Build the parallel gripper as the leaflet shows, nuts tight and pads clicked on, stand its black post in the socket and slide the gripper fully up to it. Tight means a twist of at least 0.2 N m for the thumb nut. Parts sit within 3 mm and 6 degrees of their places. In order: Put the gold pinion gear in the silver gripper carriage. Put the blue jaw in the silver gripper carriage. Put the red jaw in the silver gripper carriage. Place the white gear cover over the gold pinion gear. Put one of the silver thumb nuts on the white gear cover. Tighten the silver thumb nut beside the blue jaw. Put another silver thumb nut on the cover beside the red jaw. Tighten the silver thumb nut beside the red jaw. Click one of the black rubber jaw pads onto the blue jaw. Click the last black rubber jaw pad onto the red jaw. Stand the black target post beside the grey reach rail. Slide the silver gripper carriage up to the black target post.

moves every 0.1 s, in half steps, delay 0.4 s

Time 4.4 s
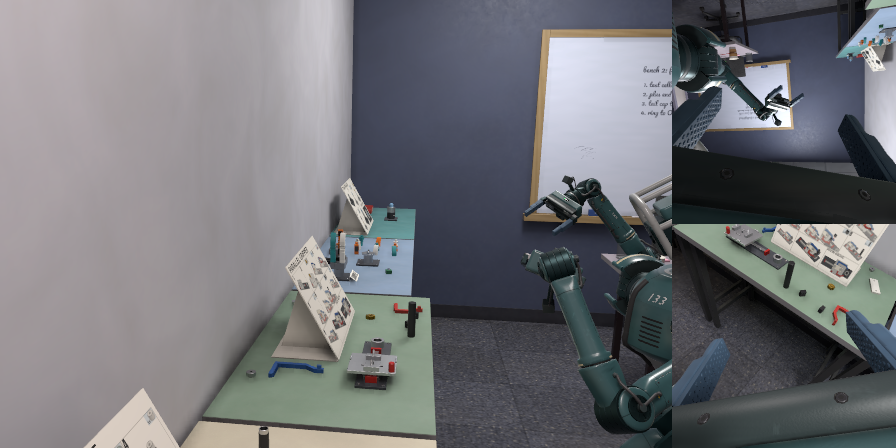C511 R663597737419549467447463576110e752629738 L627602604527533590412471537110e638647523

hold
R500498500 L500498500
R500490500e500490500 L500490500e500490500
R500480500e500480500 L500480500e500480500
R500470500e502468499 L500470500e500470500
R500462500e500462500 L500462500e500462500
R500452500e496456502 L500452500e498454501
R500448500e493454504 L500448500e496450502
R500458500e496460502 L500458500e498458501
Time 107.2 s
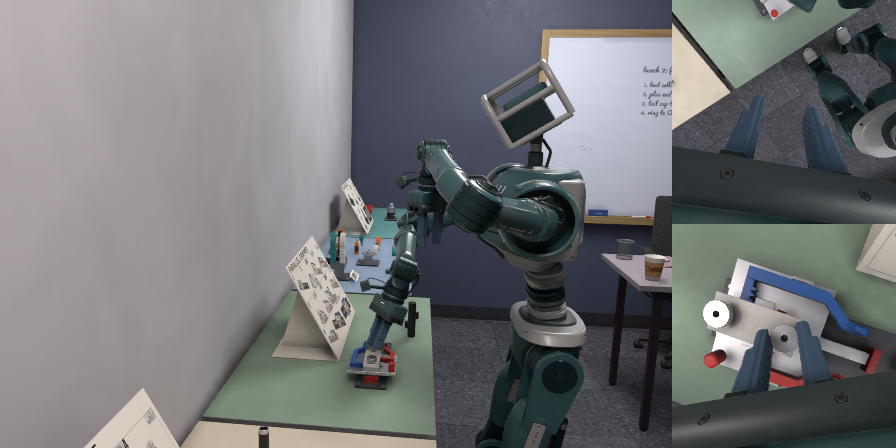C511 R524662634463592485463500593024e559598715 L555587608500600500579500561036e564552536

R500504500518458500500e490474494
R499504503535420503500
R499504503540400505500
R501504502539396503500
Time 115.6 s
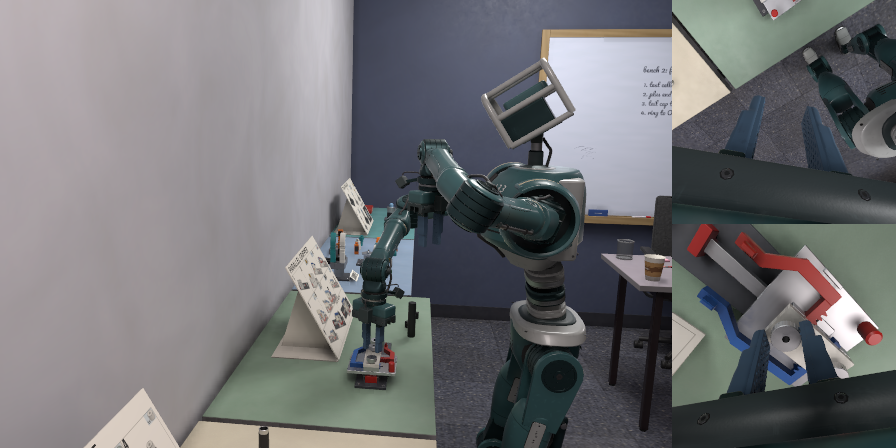C511 R526664633501600500577499436025e555582698 L555587608500600500579500561036e564551536

R495500507501608502500
R495500507501618502500
R495500504501622502500e498492496
R495500504501624502500
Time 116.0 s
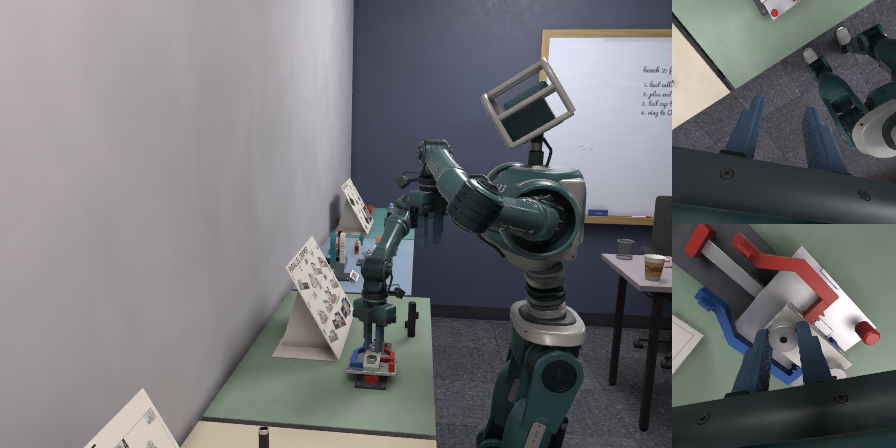C511 R526664633501600500562499421024e555582698 L555587608500600500579500561036e564551536

R495500504501624502500
R495500504501620502500
R495500503501622502500
R495500503501622502500
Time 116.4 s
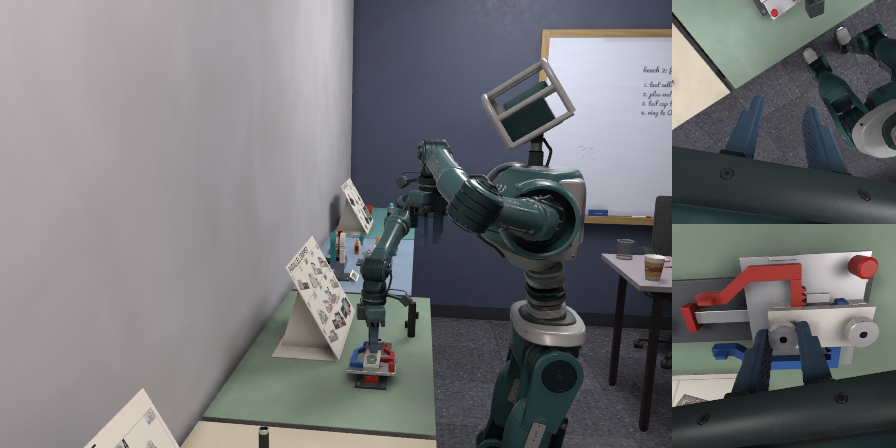C511 R525664634501600500481500402024e555581698 L555587608500600500579500561036e564552536

R494500501501622502500
R494500501502622504500
R494500501502622504500
R494500501501622502500
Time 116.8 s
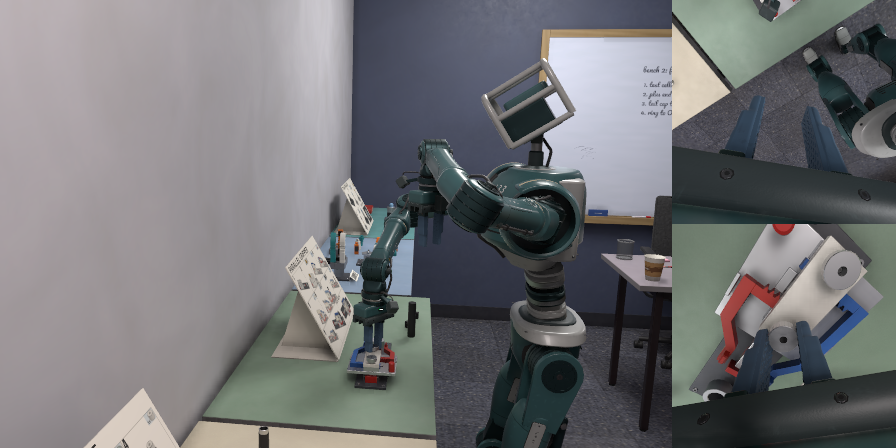C511 R526664634501600500413501450024e555581698 L555587608500600500579500561036e564552536

R491500500499622503500
R491500500500622504500
R489500501500622504500
R489500501500622504500
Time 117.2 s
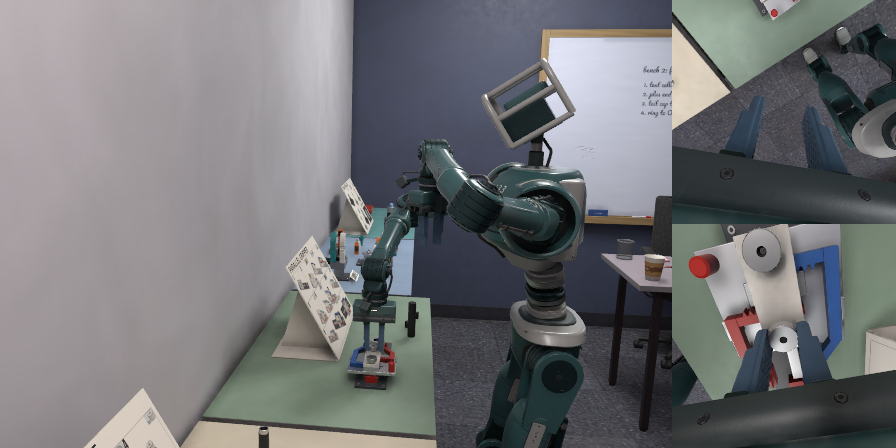C511 R526664634501600501403501523024e555581698 L555587608500600500579500561036e564552536

R489500501502624504500
R488500503502622504500
R488498503502624504500e498490496
R488498503503622505500
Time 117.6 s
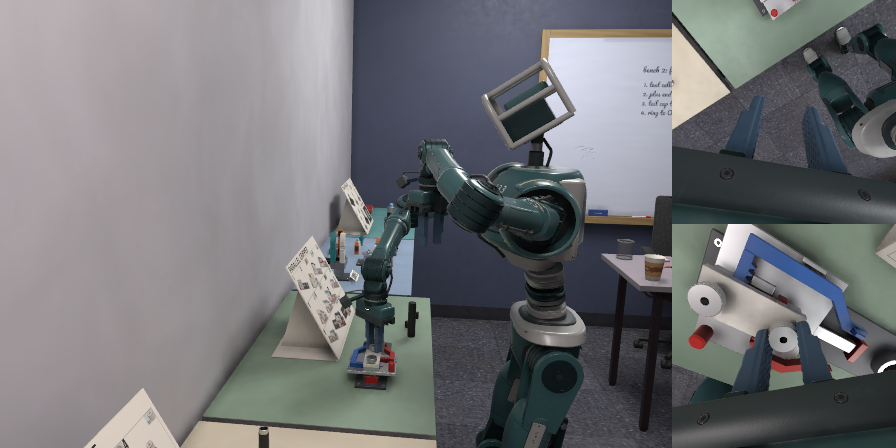C511 R526664634502600500454501589024e555582698 L555587608500600500579500561036e564552536

R489498505503624505500
R489498505502622504500
R489498505502596504500
R490498507502552504500
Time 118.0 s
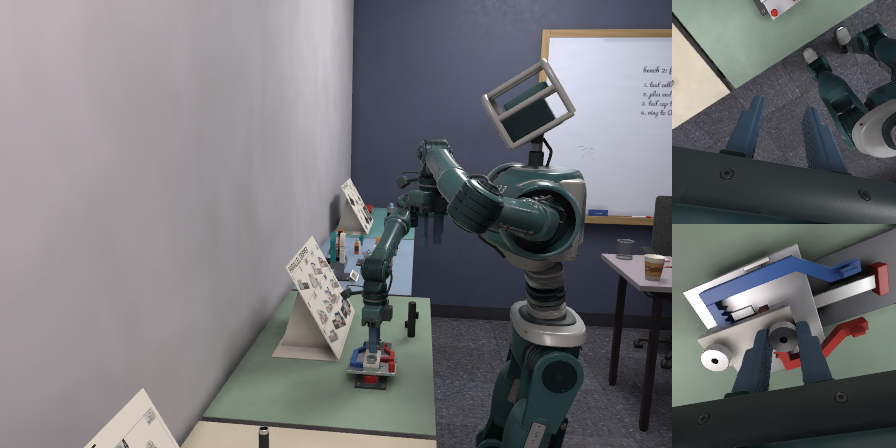C511 R526665633502600500548499588024e554581697 L555587608500600500579500561036e564552536

hold
hold
hold
R490498507501502502510
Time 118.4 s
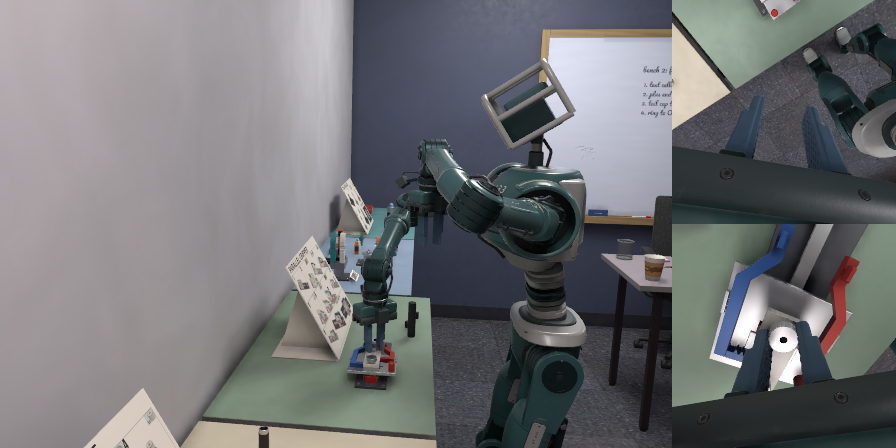C511 R526665633501600500591499543024e554581697 L555587608500600500579500561036e564552536

R490498507501502502509
hold
hold
R500500500501476502500
R500500500502430499500
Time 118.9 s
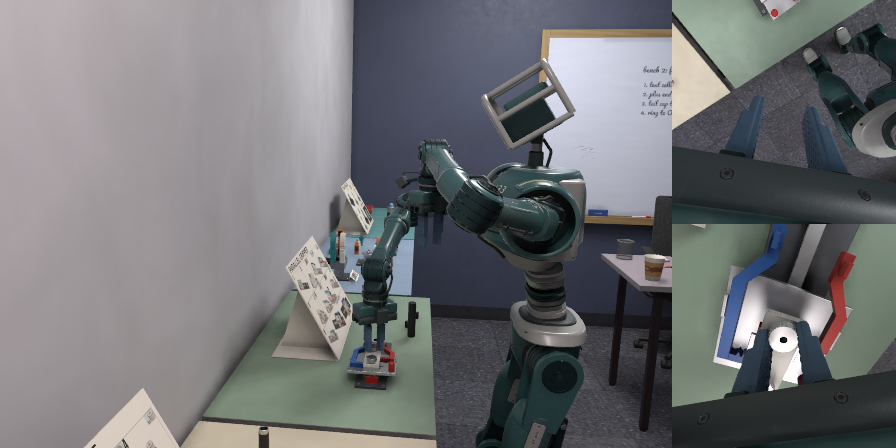C511 R526665633501600500591499542027e554581697 L555587608500600500579500561036e564552536

R500500500502394499500
R502500499500382500500
R500500500500380500500
R500500500501382497500
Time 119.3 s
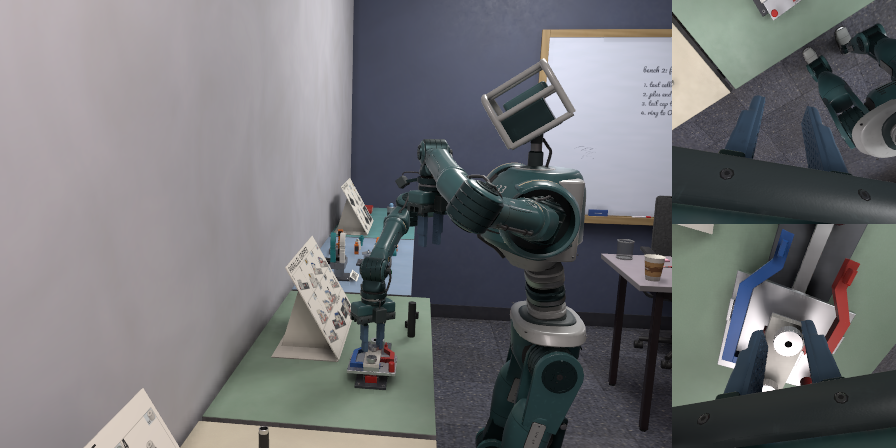C511 R525664634500600500585500553033e554581698 L555587608500600500579500561036e564552536

R499500498501380497500
R502500499500380500500
R500500500500382500500
R498500501500382500500
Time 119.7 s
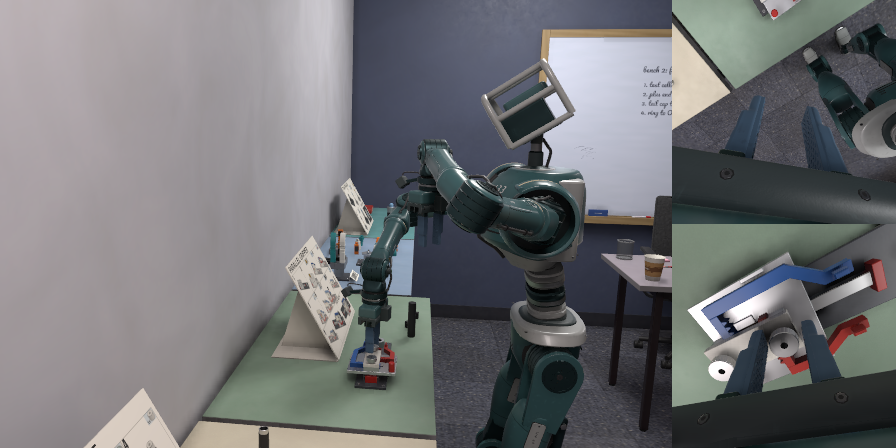C511 R525664634500600500528500596033e554581698 L555587608500600500579500561036e564552536

R500500500501380497500
R501500502502382499500
R499500503502382499500
R500500500500380500500
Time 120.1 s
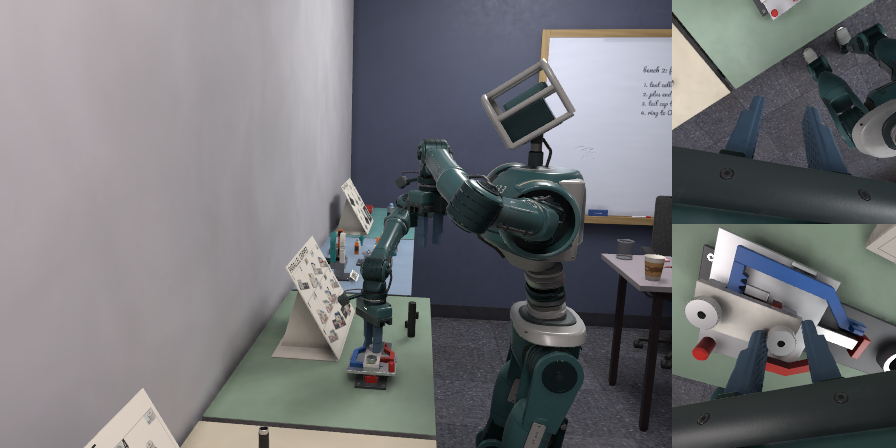C511 R525664634500600500436500577033e555581698 L555587608500600500579500561036e564552536

R500502500500380500500
R500502500502380499500
R500500500501380497500
R500500500501380497500
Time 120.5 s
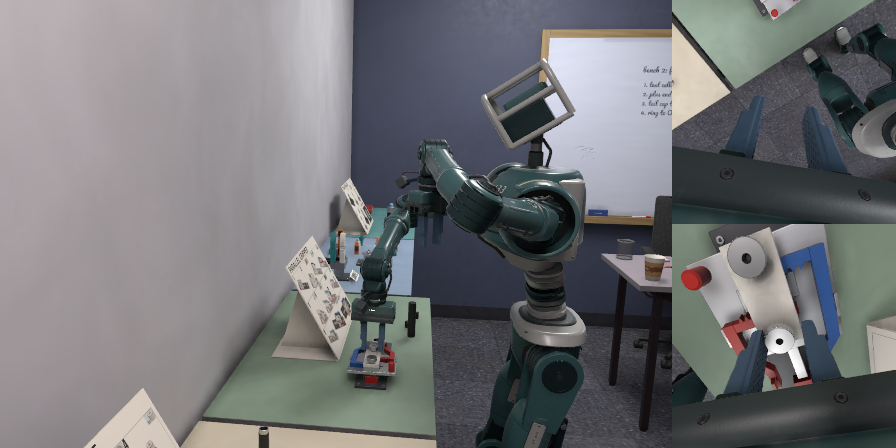C511 R525664634500600500401500513033e555582698 L555587608500600500579500561036e564552536

R500500500502382499500
R500500500500380500500
R500500500499380498500
R500500500501380497500
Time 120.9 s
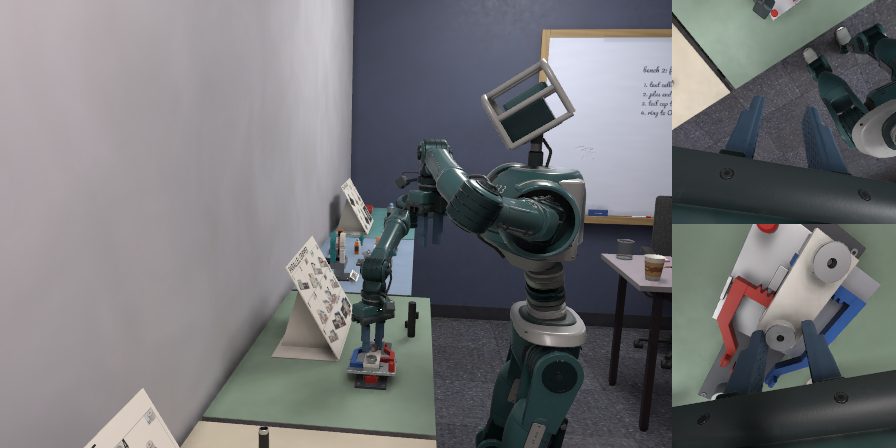C511 R525664634500600500427500432033e555582698 L555587608500600500579500561036e564552536

R500500500502380499500
R500500500500382500500
R500500500500406500467
R500500500500452500500
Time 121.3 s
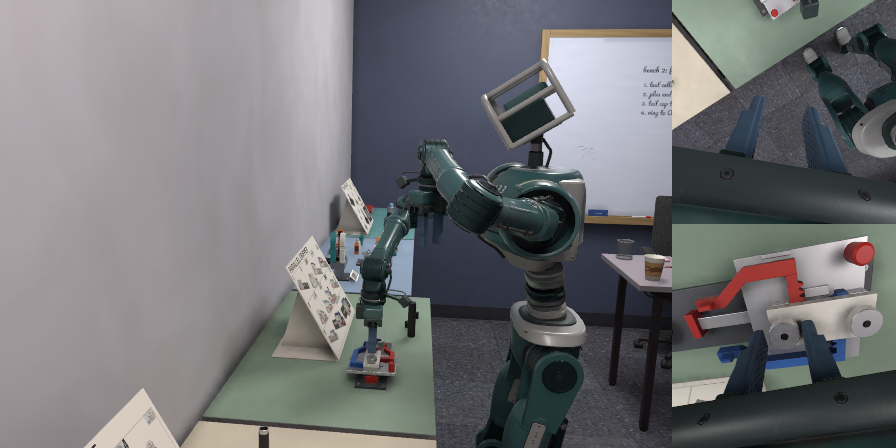C511 R525664634500600500503500400033e555582698 L555587608500600500579500561036e564552536

hold
hold
hold
hold
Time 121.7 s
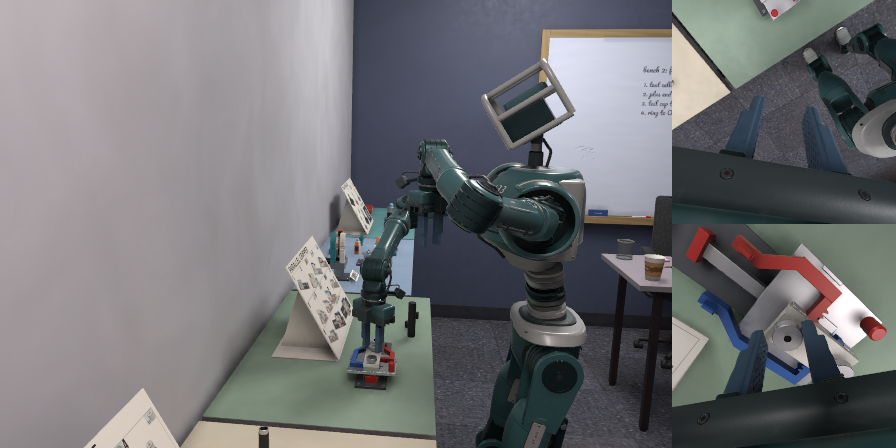C511 R525664633500600500577499436027e555582698 L555587608500600500579500561036e564552536

R495500507503528501500e499492498
R495500507503574501500e500492500
R495500507501608502500e499494498
R496500506501618502500
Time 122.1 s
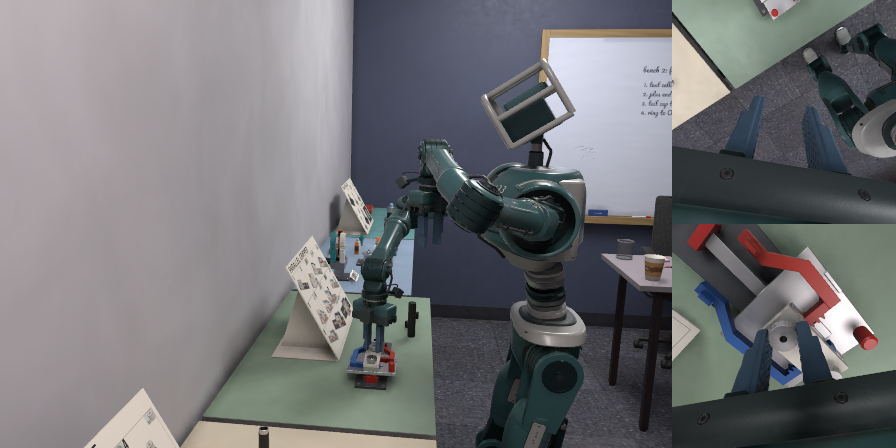C511 R526664633501600500579499438024e555582698 L555587608500600500579500561036e564552536

R495500504501622502500
R495500504501622502500
R497500504501622502500
R496500502501620502500
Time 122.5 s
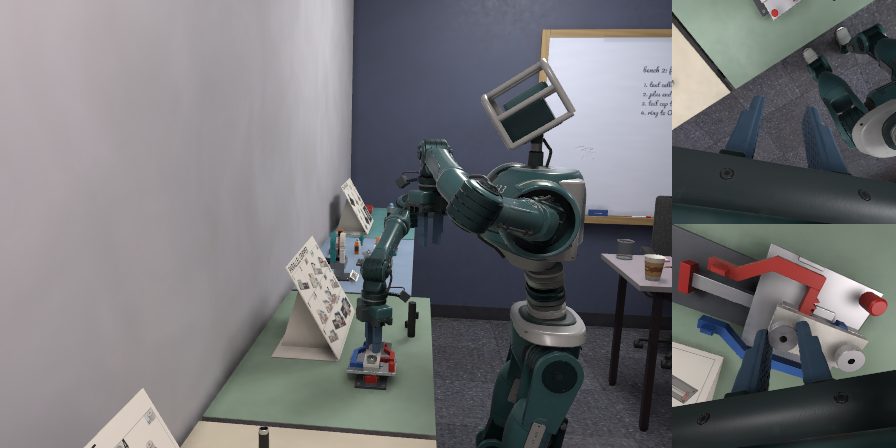C511 R525664633501600500535500406024e555582698 L555587608500600500579500561036e564552536

R496500502501622502500
R496498500501622502500
R496498500501624502500
R495498498499622503500
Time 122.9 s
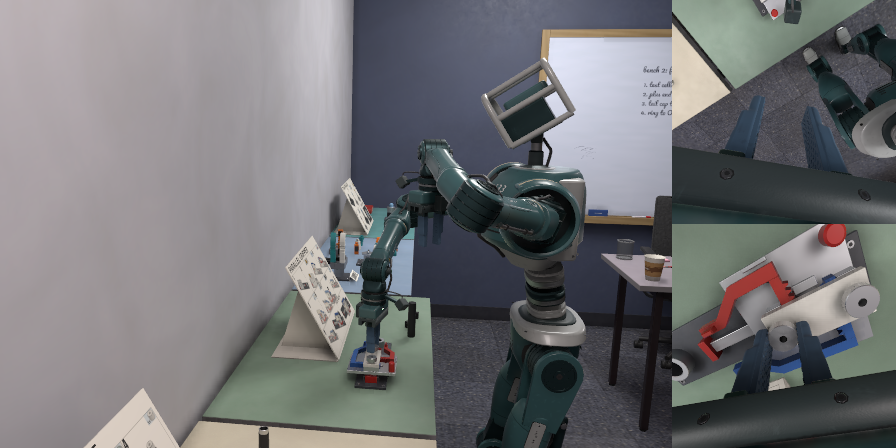C511 R525664634501600500452500412024e555582698 L555587608500600500579500561036e564551536

R493498499499622503500
R493498499500624504500
R490498498500622504500
R490498498500624504500
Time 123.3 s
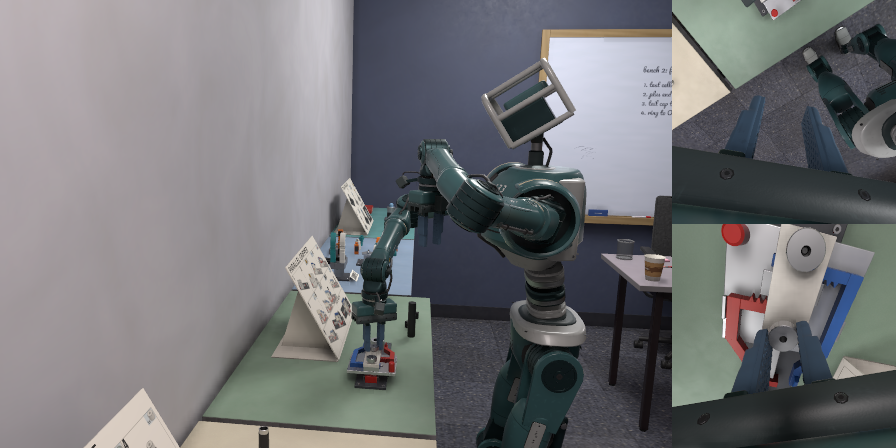C511 R526665634501600501401501490024e555582698 L555587608500600500579500561036e564551536

R490498498500622504500e498492496
R488498499500622504500
R489498501500622504500
R487498502500624504500
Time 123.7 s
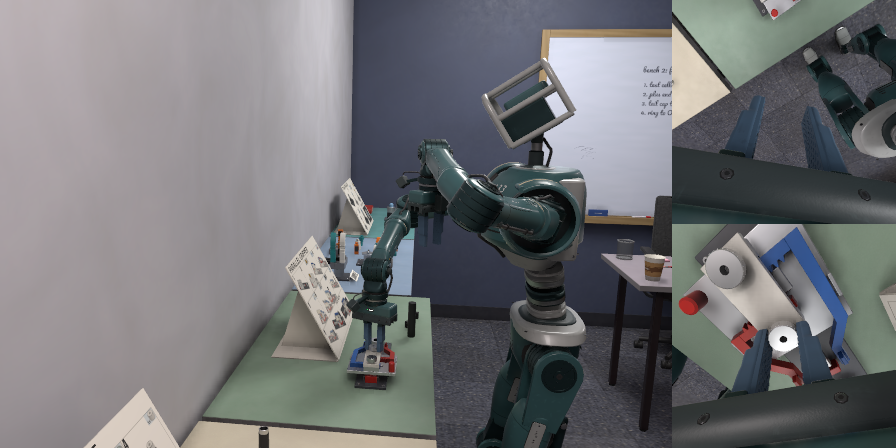C511 R526665634502600501428501569024e555582698 L555587608499600500579500561036e564551536

R487498502502624504500
R488498503502624504500
R488498503503622505500
R489498505503622505500
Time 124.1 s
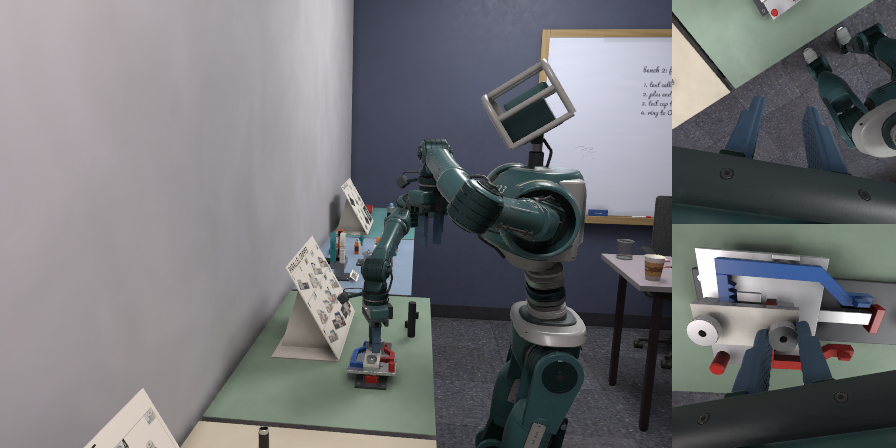C511 R527665634502600500505500600024e554581698 L555587608500600500579500561036e564552536

R489498505502596504500
R489498505501550502500
hold
hold
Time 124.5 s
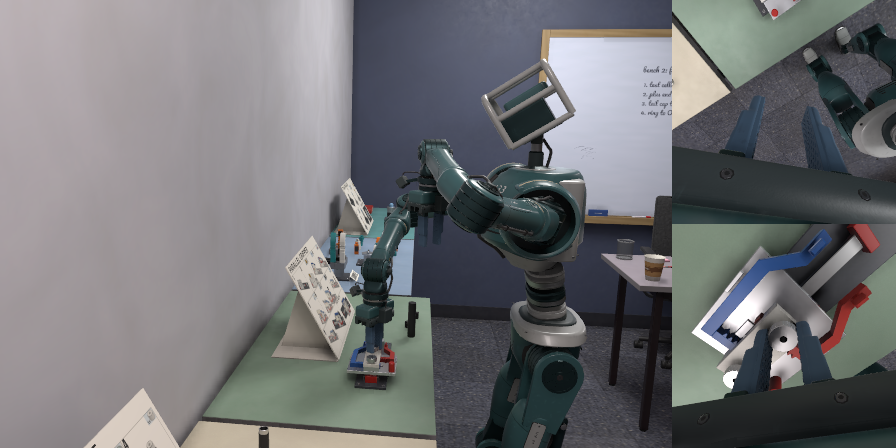C511 R526665633501600500580499560024e554581697 L555587608500600500579500561036e564552536

R490498507501504502510
R490498507501504502509
hold
hold
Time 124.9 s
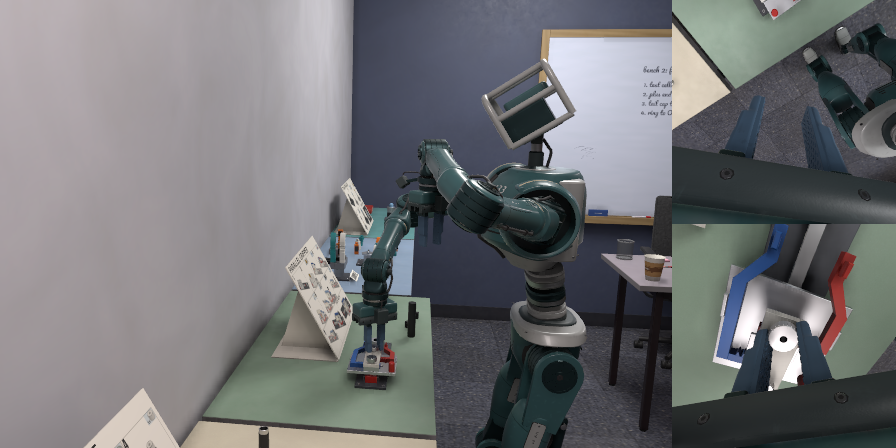C511 R526665633501600500591499542024e555581697 L555587608500600500579500561036e564552536

R500500500501492502500
R500500500500452500500
R500500500500408500500
R500500500502386499500
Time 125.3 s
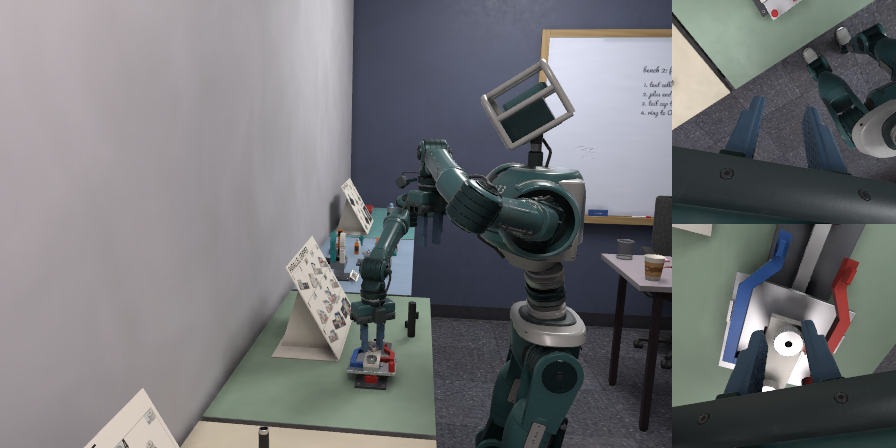C511 R525664634501600500591499541033e554581698 L555587608500600500579500561036e564552536

R502500499502380499500
R501500497501382497500
R500500500499382498500
R500500500500382500500
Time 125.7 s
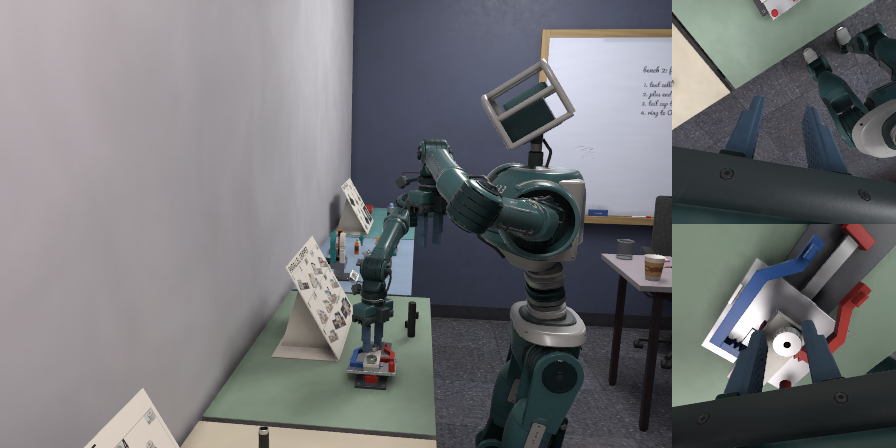C511 R525664634500600500565500576033e554581698 L555587608500600500579500561036e564552536

R498500501500382500500
R500500500502380499500
R500500500502380499500
R501500502502380499500
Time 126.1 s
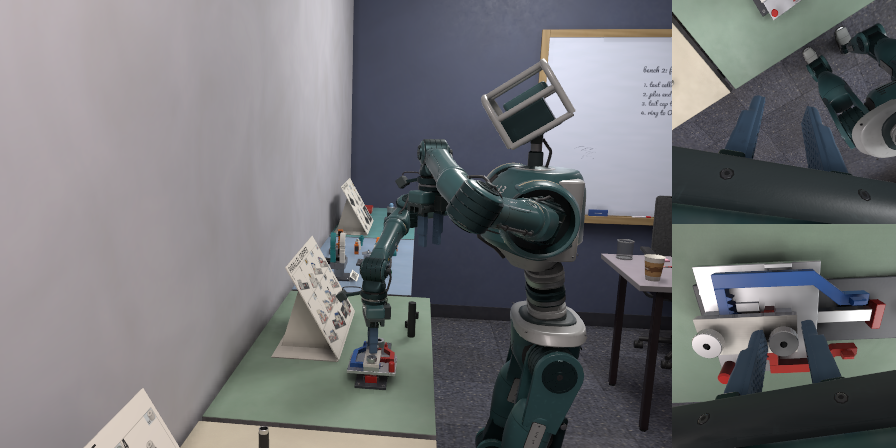C511 R525664634500600500475500597033e555582698 L555587608500600500579500561036e564552536

R501500502501382497500
R499500503499382498500
R500502500499380498500
R500502500500382500500
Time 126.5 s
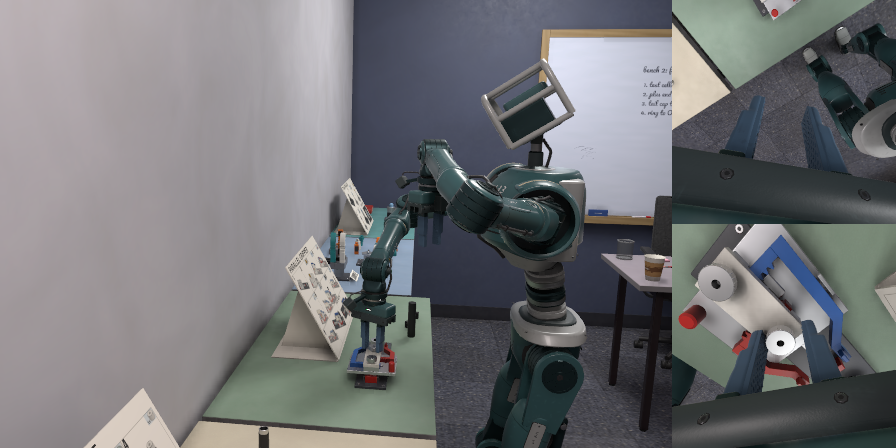C511 R525664634500600501415500553033e555582698 L555587608500600500579500561036e564552536

R500500500502380499500
R500500500502380499500e499492494
R499500498501382497500
R500500500499382498500
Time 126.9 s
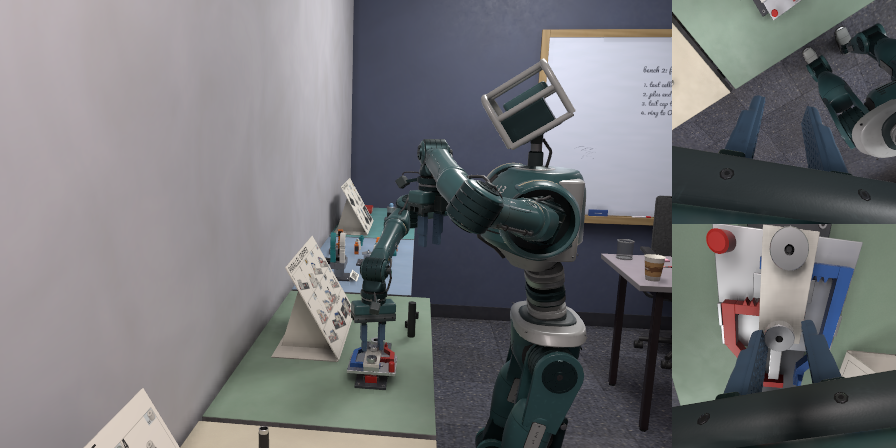C511 R525664634500600500405500470033e555582698 L555587608500600500579500561036e564552536

R500500500500382500500
R500500500500382500500
R500498500502380499500
R500500500502380499500
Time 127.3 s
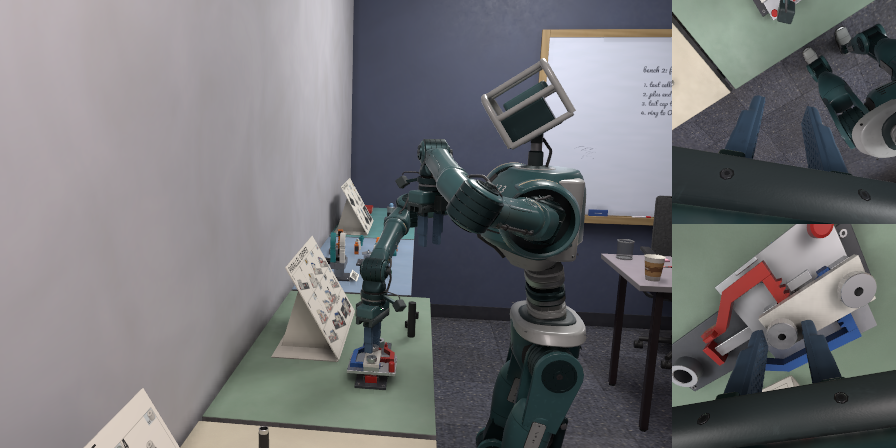C511 R525664634501600501461501408033e555581697 L555587608500600500579500561036e564551536

R500500500502390499467
R500500500501430497500
R497500504500474500500
R495500504501496502500
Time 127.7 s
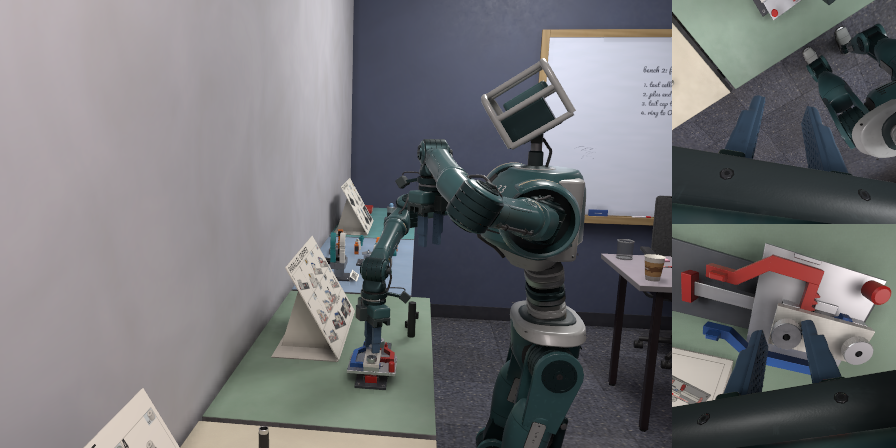C511 R525664634500600500554500416033e555581698 L555587608500600500579500561036e564552536

R495500504501508502500
R495500504501548502500
R495500507501594502500
R495500504501618502500
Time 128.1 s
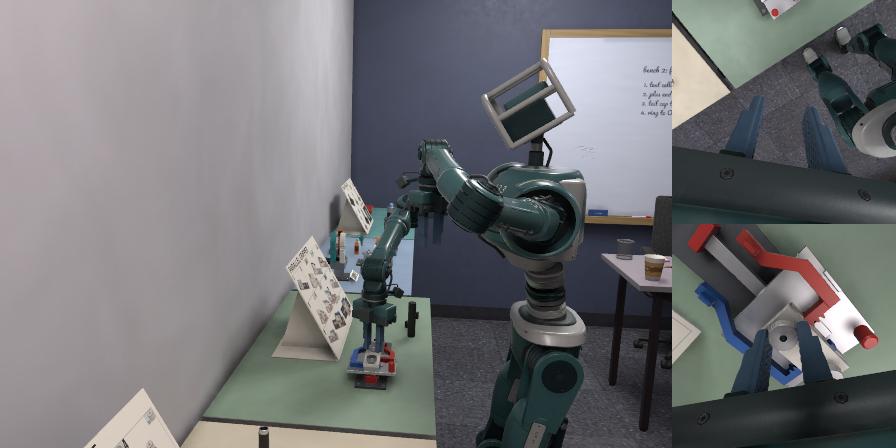C511 R526664633501600500578499437025e555582698 L555587608500600500579500561036e564552536

R495500504501622502500
R497500504501622502500
R497500504501622502500
R496500502501620502500
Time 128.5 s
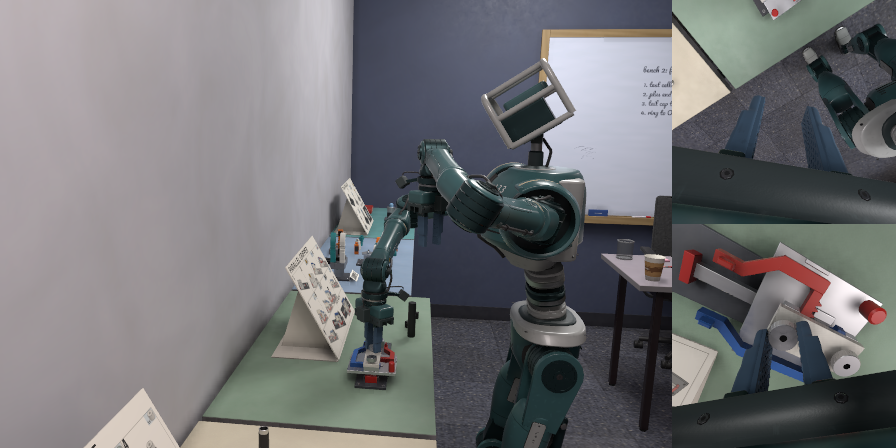C511 R525664633501600500545500411025e555582698 L555587608500600500579500561036e564552536

R496500502501620502500
R496500500501622502500e499492494
R496500500501622502500
R495500498501622502500
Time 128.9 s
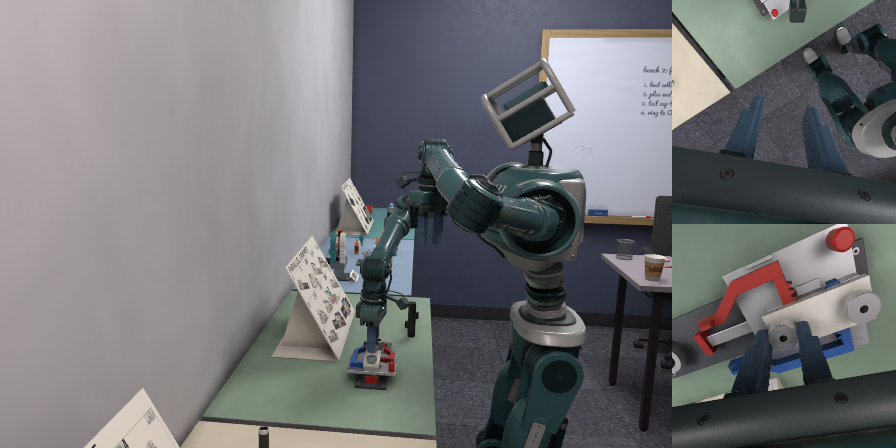C511 R525664634501600500460500408025e555582698 L555587608500600500579500561036e564552536

R495500498499620503500
R492500497500620504500
R492500497500620504500
R490500498500622504500
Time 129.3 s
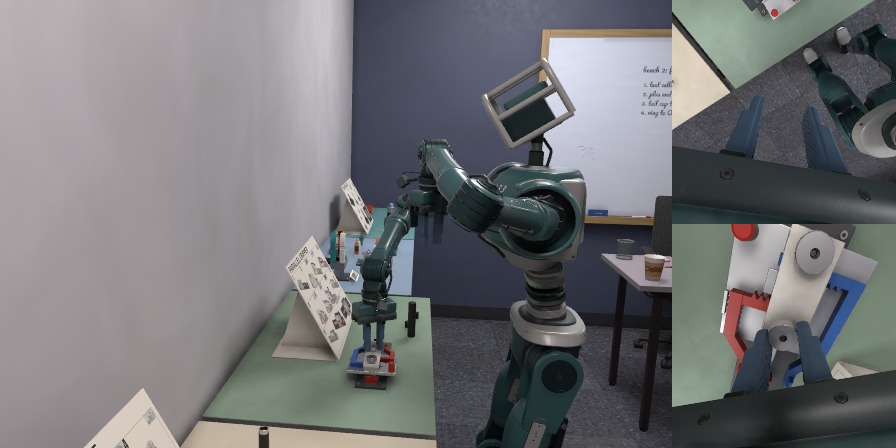C511 R526664634501600501404501471025e555581698 L555587608499600500579500561036e564551536

R490498498500620504500
R488498499500620504500
R489498501500622504500
R490498503500622504500
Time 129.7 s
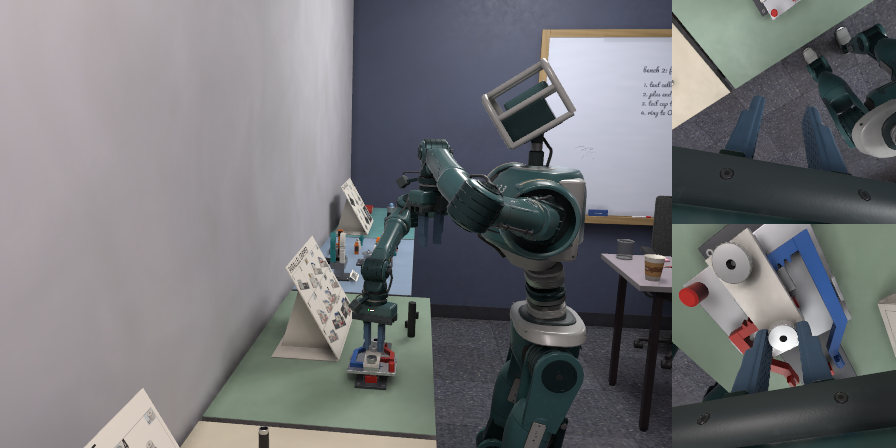C511 R526665634502600501422501562024e555581698 L555587608499600500579500561036e564551536

R488498503500620504500
R488498503502620504500
R488498503502620504500
R489498505502622504500
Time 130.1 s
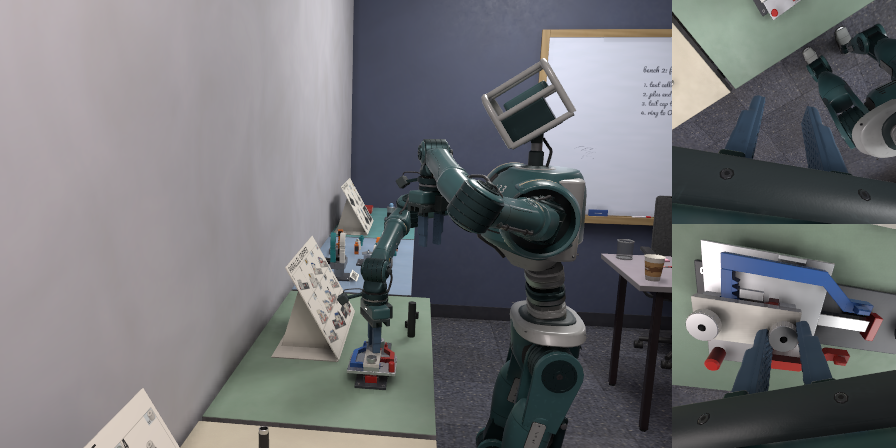C511 R526665634502600500486500599024e555582698 L555587608500600500579500561036e564551536

R489498505502614504500
R489498505502572504500
R491498504502530504500
hold
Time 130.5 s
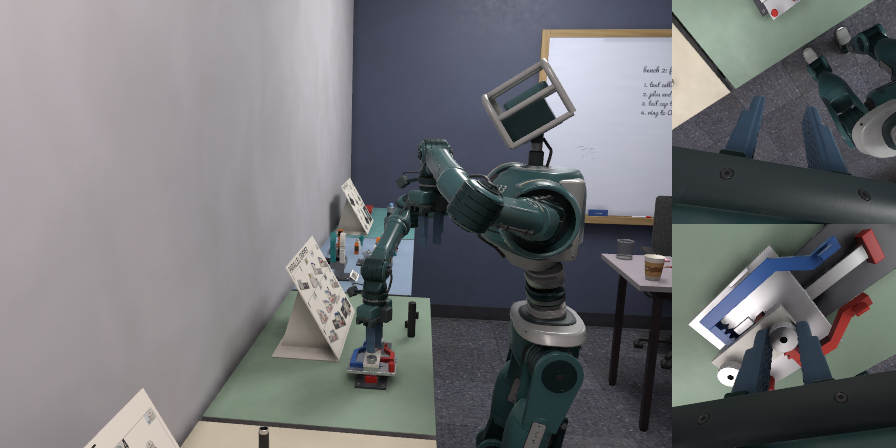C511 R526665633502600500566499575024e555582698 L555587608500600500579500561036e564551536

hold
R492498506502500504510
R492498506501500502509
hold
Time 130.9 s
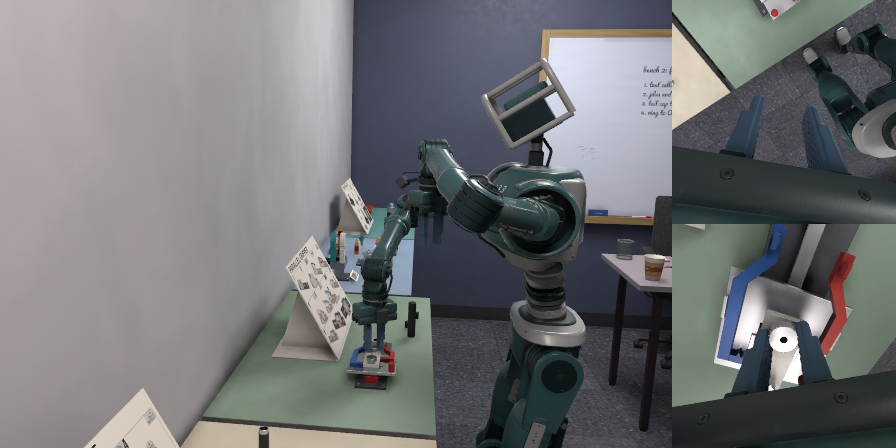C511 R526665633501600500591499541024e555582698 L555587608500600500579500561036e564551536

hold
R499500498501492502500
R499500498501452502500
R500500500502408499500
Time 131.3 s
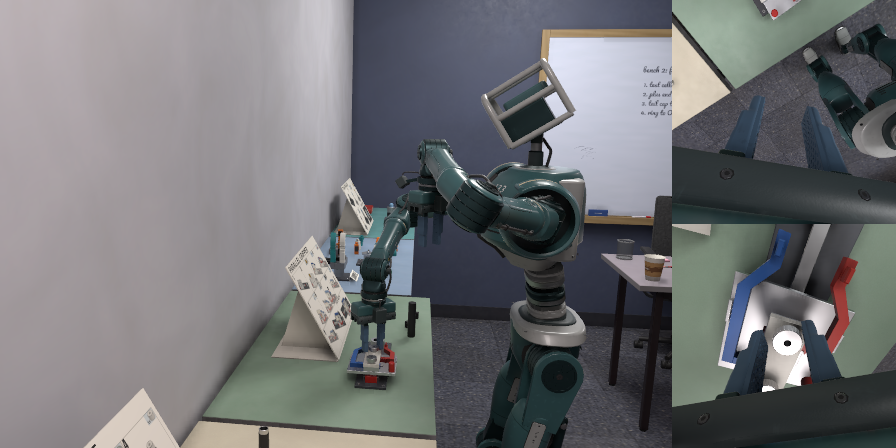C511 R525664634501600500591499540033e554581698 L555587608500600500579500561036e564551536

R500500500502386499500
R500500500501380497500
R500500500499380498500
R500500500500380500500
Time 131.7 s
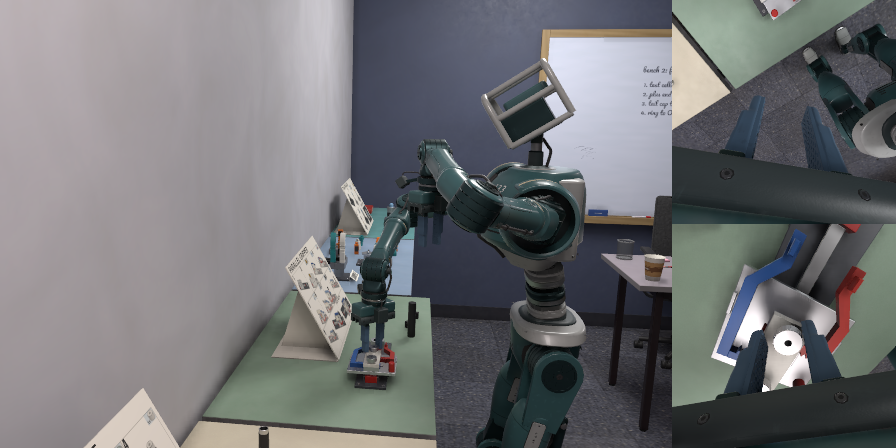C511 R525664634500600500580500560033e555581698 L555587608500600500579500561036e564551536

R500500500500382500500
R500500500502380499500
R500500500501382497500
R500500500501380497500e500494500
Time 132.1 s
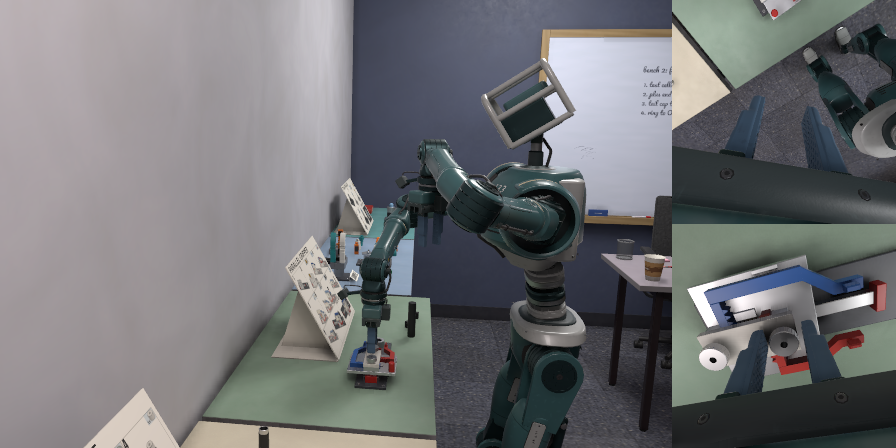C511 R525664634501600500507500600033e555582698 L555587608500600500579500561036e564551536

R501500502500380500500
R501500502500382500500
R498500501500382500500
R499500498502380499500
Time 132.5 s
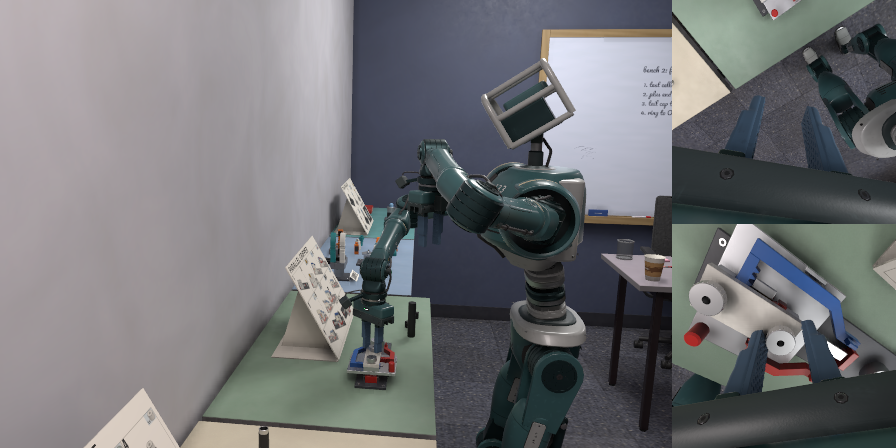C511 R525664634501600500421500561033e555582698 L555587608500600500579500561036e564552536

R500500500502382499500
R500500500501380497500
R500500500501382497500
R500500500499382498500
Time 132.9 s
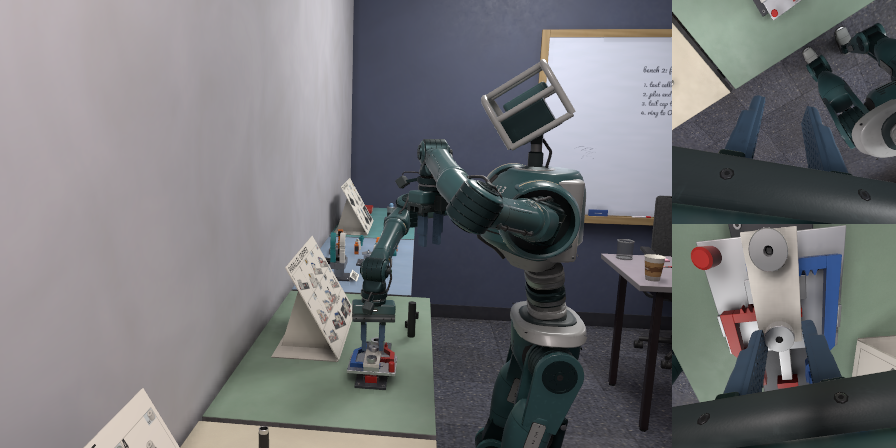C511 R525664634500600501402500480033e554581698 L555587608500600500579500561036e564552536

R500500500500380500500
R500500500500380500500
R500500500502380499500
R500500500501382497500
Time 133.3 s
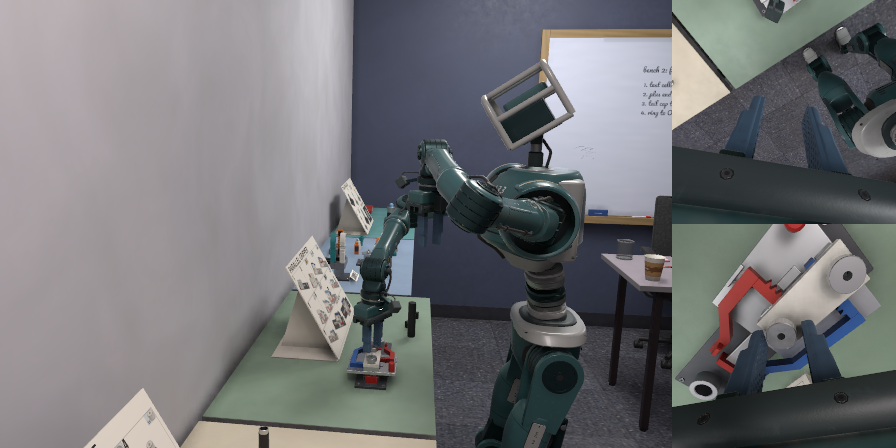C511 R525664634500600501443501418033e555582698 L555587608500600500579500561036e564552536

R500500500501380497500
R500500500502388499467
R500500500500428500500
hold
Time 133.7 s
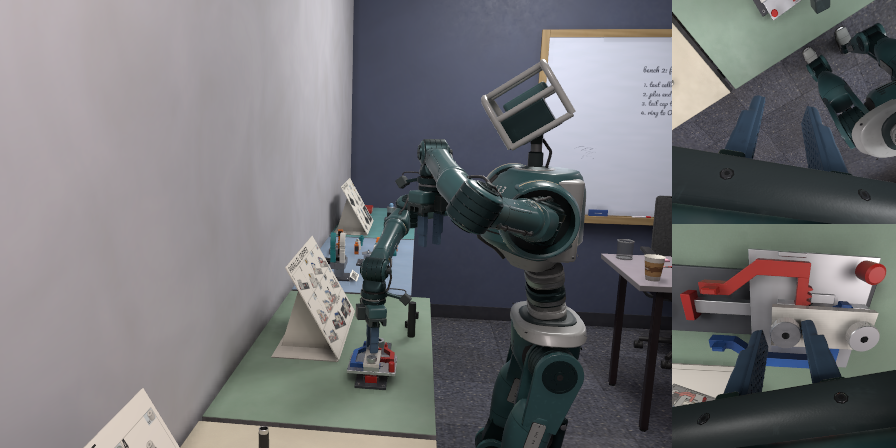C511 R525664634500600500536500407033e555582698 L555587608500600500579500561036e564552536

hold
R496500506501508502500
R496500506501546502500
R496500506501590502500e499492498
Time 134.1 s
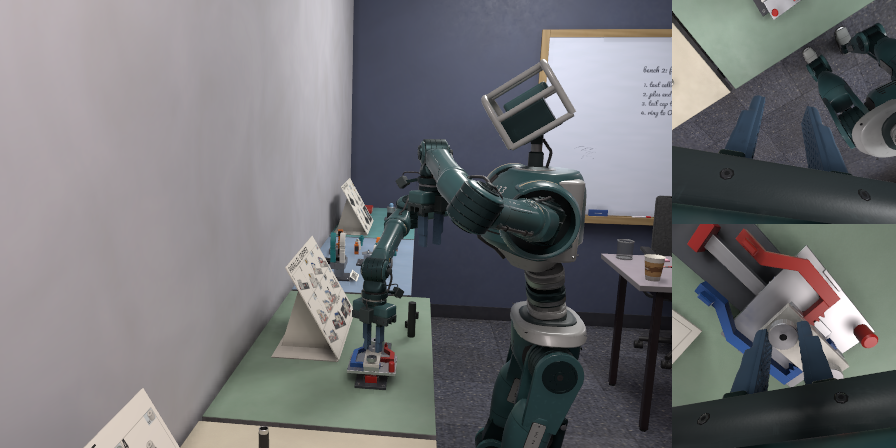C511 R526664633501600500578499438025e555582698 L555587608500600500579500561036e564552536

R496500506501614502500
R496500506501618502500
R497500504501618502500
R497500504501616502500
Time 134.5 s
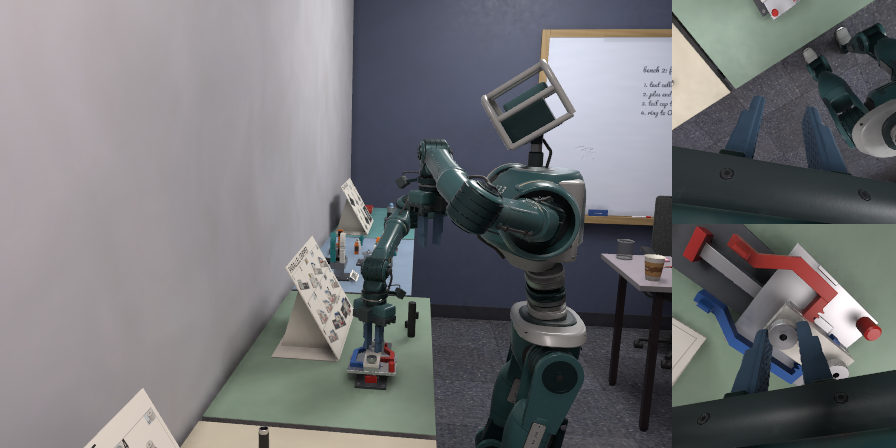C511 R525664633500600500564500423025e555582698 L555587608500600500579500561036e564552536

R496500502501616502500
R498500501501616502500
R497500499501614502500
R497500499501614502500
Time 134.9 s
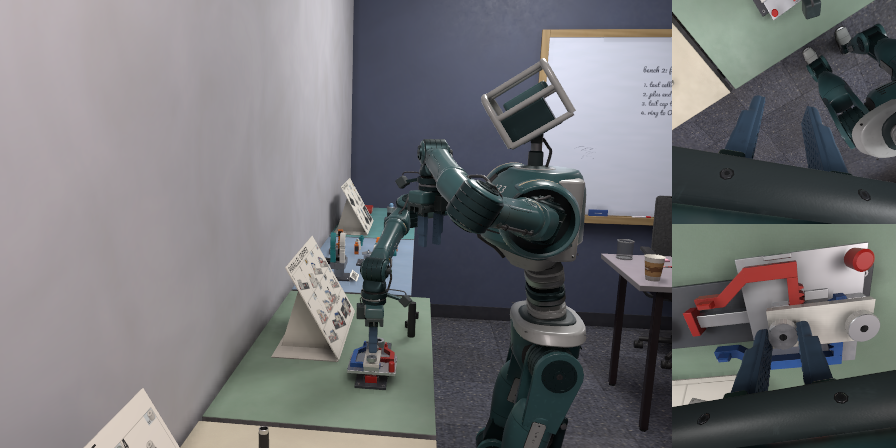C511 R525664634501600500486500401025e555582698 L555587608500600500579500561036e564552536

R496500497499614503500
R495500498499616503500
R494500496499616503500
R492500497499616503500
